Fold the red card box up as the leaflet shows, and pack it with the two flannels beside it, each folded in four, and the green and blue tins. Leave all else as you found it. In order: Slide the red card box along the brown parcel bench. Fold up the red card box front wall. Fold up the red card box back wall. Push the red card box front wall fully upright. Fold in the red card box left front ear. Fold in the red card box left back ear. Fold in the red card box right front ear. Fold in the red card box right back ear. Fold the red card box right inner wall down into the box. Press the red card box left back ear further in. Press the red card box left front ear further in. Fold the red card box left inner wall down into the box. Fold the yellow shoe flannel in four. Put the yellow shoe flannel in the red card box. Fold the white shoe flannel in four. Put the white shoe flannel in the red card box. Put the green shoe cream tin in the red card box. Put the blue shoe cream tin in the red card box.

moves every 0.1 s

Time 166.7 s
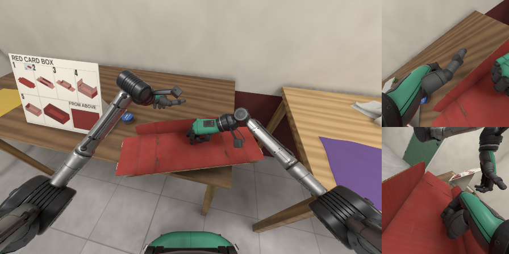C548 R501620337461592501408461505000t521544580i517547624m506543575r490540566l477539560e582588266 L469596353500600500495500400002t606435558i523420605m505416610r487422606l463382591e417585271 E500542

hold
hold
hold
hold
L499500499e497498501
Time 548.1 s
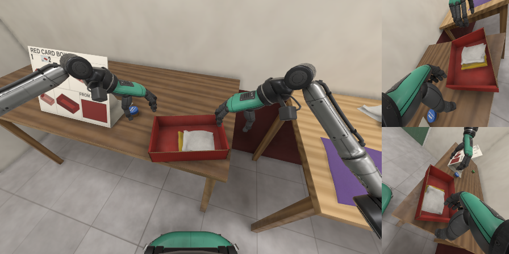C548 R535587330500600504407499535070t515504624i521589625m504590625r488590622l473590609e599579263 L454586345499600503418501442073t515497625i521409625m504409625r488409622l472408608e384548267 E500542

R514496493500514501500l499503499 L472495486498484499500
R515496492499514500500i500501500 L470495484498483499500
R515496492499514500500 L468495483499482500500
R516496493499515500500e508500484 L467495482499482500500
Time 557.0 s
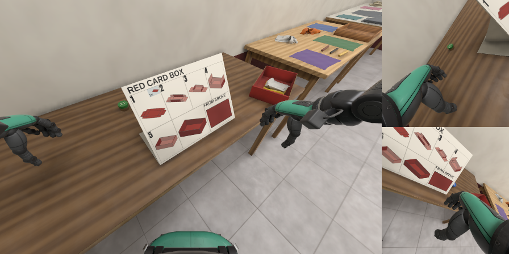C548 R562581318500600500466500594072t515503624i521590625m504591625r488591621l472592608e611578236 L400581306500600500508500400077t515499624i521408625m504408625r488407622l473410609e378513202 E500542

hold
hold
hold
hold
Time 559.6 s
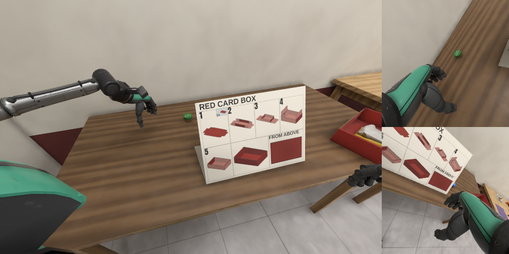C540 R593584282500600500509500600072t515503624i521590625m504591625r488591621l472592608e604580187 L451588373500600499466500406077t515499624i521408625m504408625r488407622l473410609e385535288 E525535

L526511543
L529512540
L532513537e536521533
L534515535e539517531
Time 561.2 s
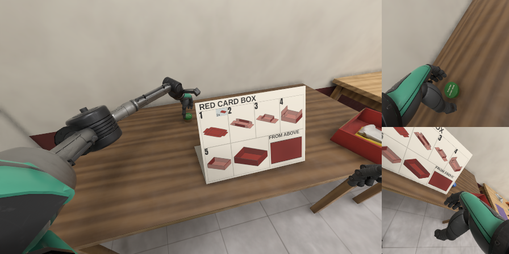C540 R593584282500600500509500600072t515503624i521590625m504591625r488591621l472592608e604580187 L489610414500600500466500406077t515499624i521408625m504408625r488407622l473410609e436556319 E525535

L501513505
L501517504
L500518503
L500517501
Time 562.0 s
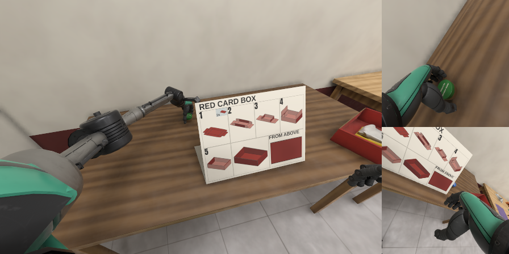C540 R593584282500600500509500600072t515503624i521590625m504591625r488591621l472592608e604580187 L489622415500600500466500406077t515499624i521408625m504408625r488407622l473410609e442560318 E525535

hold
Lt500497500i500504500m500503500r500503500l500502500
Lt500492500i500509500m500508500r500508500l500508500
Lt500488500i500513500m500512500r500512500l499510500
Lt500488500i500513500m500512500r500512500l499508499
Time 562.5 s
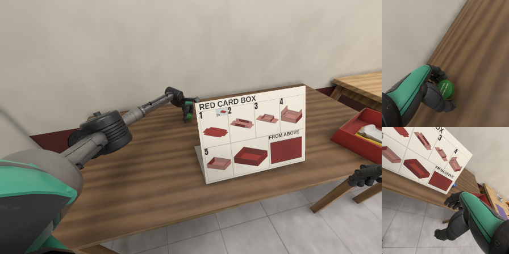C540 R593584282500600500509500600072t515503624i521590625m504591625r488591621l472592608e604580187 L489622415500600500466500406061t515492624i521417625m504416626r488415622l473419610e442560318 E525535

Lt500489500i500511500m500512500r500512500l499502499
Lt500490500i500505500m500505500r500505500l500504500
Lt500502500i499500500r500505500l500504500
Lt501495499i500504499m500501499r500504500l500505500
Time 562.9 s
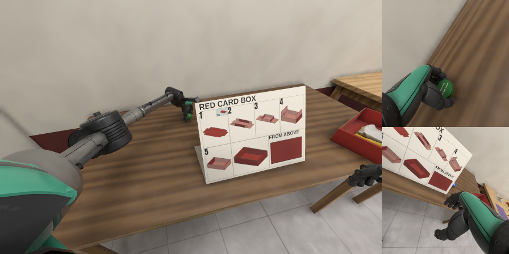C540 R593584282500600500509500600072t515503624i521590625m504591625r488591621l472592608e604580187 L489621415500600500466500406046t515485625i521424625m504424626r488425622l472423609e442560318 E525535

Lt501487498i500508499m500504499
Lt501480496i500510498m500505498
hold
Lt501480496i499513498m501508498r500503500l500503500
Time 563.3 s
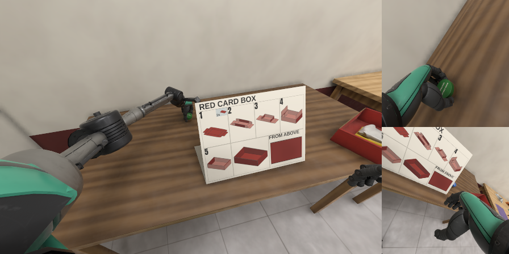C540 R593584282500600500509500600072t515503624i521590625m504591625r488591621l472592608e604580187 L489622415500600500466500406044t515483624i521425625m504424625r488429622l472427609e442560318 E525535

hold
hold
hold
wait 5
L499488500
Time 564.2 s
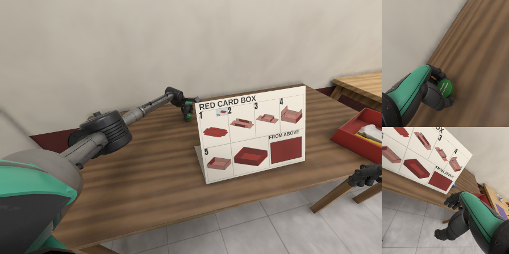C540 R593584282500600500509500600072t515503624i521590625m504591625r488591621l472592608e604580187 L489621415500600500466500406043t515483624i521425625m504425625r488432622l472430609e442560318 E525535

L499476500
L498471499
L496473495
L488475488e471491497
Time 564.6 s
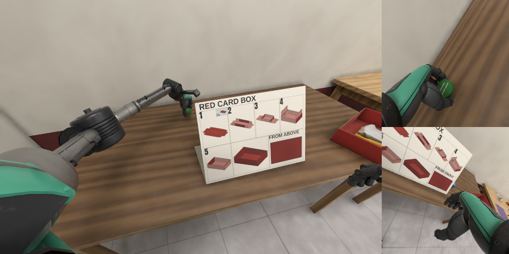C540 R593584282500600500509500600072t515503624i521590625m504591625r488591621l472592608e604580187 L488611415500600501466501406043t515483624i521425625m504425625r488432622l472430609e437557319 E525535

L481477480e460491493
L475478474499500500500
L473480471
L472480470
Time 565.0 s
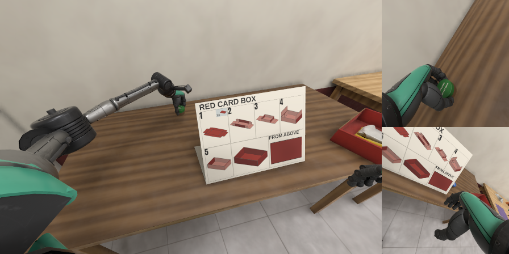C540 R593584282500600500509500600072t515503624i521590625m504591625r488591621l472592608e604580187 L479601405500600501466501406043t515483624i521425625m504425625r488432622l472430609e419554314 E525535

L471482470
L470483469t502481497
L469484468
L468486466
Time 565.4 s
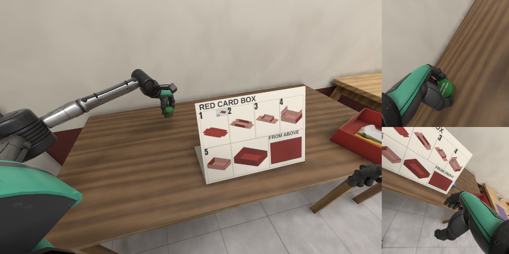C540 R593584282500600500509500600072t515503624i521590625m504591625r488591621l472592608e603580187 L466594391500600501466501406043t515483624i521425625m504425625r488432622l472430609e401548304 E525535

L469487465
L472488465
L474490464
L477491463
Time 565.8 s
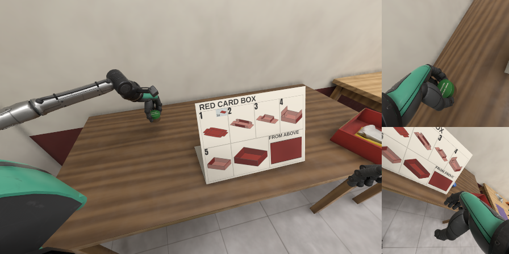C540 R593584282500600500509500600072t515503624i521590625m504591625r488591621l472592608e604580187 L455590378500600501466501406043t515483624i521425625m504425625r488432622l472430609e387538291 E525535

L479491463
L482492462e484474465
L484493462e487476464
L486494463t502480496m500507499e490478464
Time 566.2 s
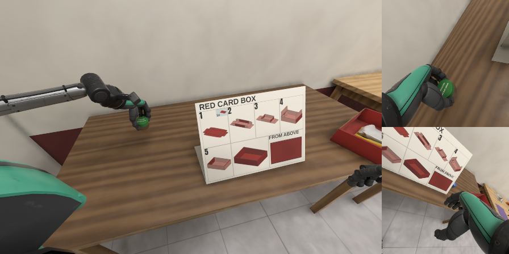C540 R593584282500600500509500600072t515503624i521590625m504591625r488591621l472592608e604580187 L446586359499600501466500406043t515483624i521425625m504425625r488432622l472430609e380526275 E525535

L488494464499499499500
L490495466
L491496467
L492497470
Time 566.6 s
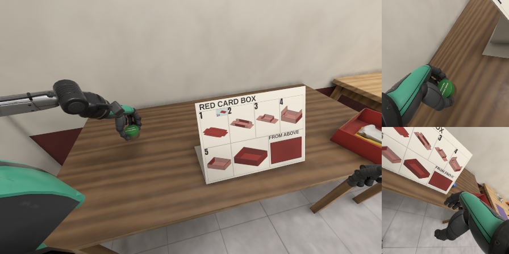C540 R593584282500600500509500600072t515503624i521590625m504591625r488591621l472592608e604580187 L441584344500600500467500406043t515483624i521425625m504425626r488432622l472430609e378517259 E525535

L494498474
L497499485
L499500495
hold
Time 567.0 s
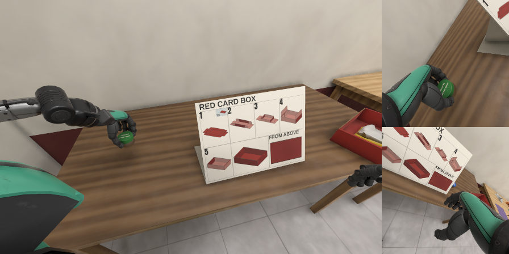C540 R593584282500600500509500600072t515503624i521590625m504591625r488591621l472592608e604580187 L440584337500600500467500406043t515483624i521425625m504425626r488432622l472430609e378514252 E525535

hold
hold
hold
B500498501
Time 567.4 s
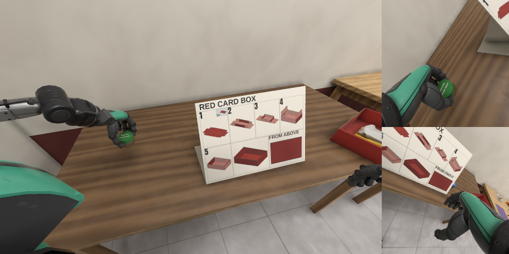C540 R593584282500600500509500600072t515503624i521590625m504591625r488591621l472592608e604580187 L440584337500600500466500406043t515483624i521425625m504425626r488432622l472430609e378514252 E525535

B501492504
B502484508
B502476511
B503468515
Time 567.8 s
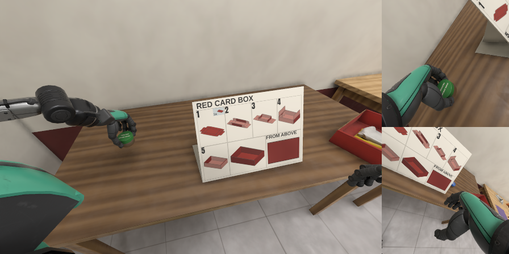C540 R593584282501600500509500600072t515503624i521590625m504591625r488591621l472592608e604580187 L440584337501600499467500406043t515483624i521425625m504425626r488432622l472430609e379514251 E525535

B504460519
B505454522
B506449525
B507444527
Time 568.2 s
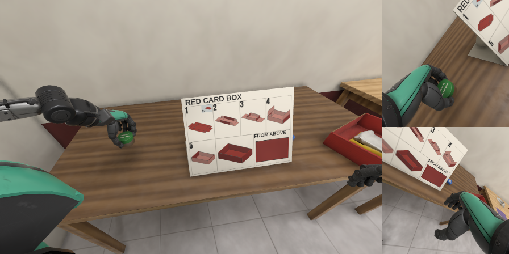C540 R593584282500600500509500600072t515503624i521590625m504591625r488591621l472592608e601580187 L440584337500600500466500406043t515483624i521425625m504425626r488432622l472430609e376514254 E525535

B507441528
B507439529
B508438530
B508437531
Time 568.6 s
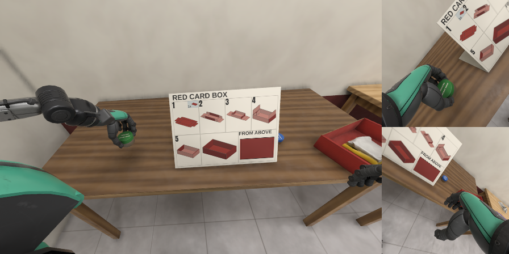C540 R593584282500600500509500600072t515503624i521590625m504591625r488591621l472592608e600580187 L440584337500600500466500406043t515483624i521425625m504425626r488432622l472430609e375514255 E525535

B507439530
B507441528
B507444527
B506449525
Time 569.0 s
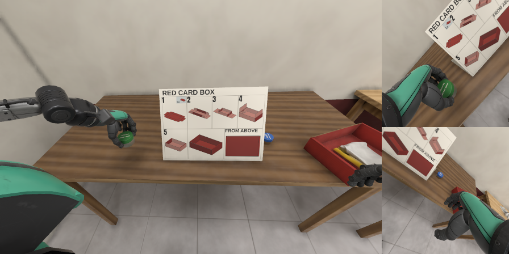C540 R593584282500600500509500600072t515503624i521590625m504591625r488591621l472592608e600580187 L440584337500600500467500406043t515483624i521425625m504425626r488432622l472430609e375514254 E525535

B505455522
B504461519
B503468516
B503475512
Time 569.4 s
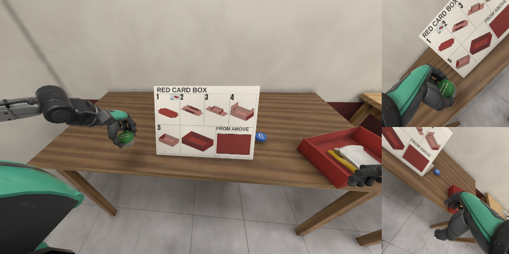C540 R593584282500600500509500600072t515503624i521590625m504591625r488591621l472592608e602580187 L440584337500600500466500406043t515483624i521425625m504425626r488432622l472430609e376514253 E525535

B502484507
B501492503
B501495502
B503490505
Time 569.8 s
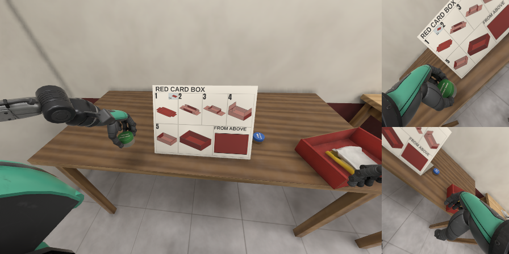C540 R593584282500600500509500600072t515503624i521590625m504591625r488591621l472592608e604580187 L440584337500600500466500406043t515483624i521425625m504425626r488432622l472430609e378514252 E525535

B506480510
B509470514
B512461518
B514454522
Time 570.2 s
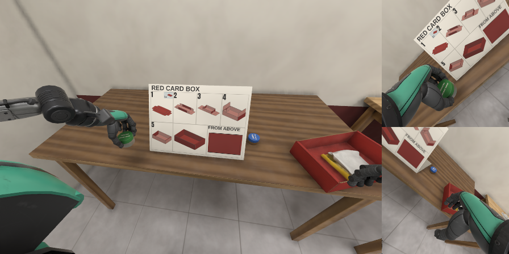C540 R593584282500600500509500600072t515503624i521590625m504591625r488591621l472592608e601580187 L440584337500600500466500406043t515483624i521425625m504425626r488432622l472430609e376514254 E525535

B517448525
B518443527
B520439529
B521436531
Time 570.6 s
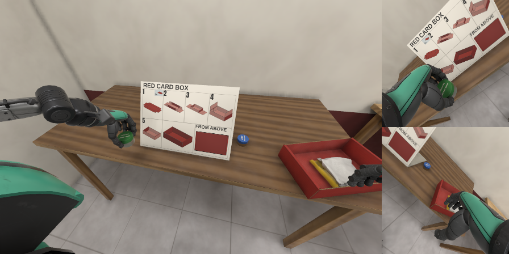C540 R593584282500600500509500600072t515503624i521590625m504591625r488591621l472592608e600580187 L440584337500600500467500406043t515483624i521425625m504425626r488432622l472430609e375514254 E525535

B521435532
Lt501480496 B521435531
B521437530
B519440529
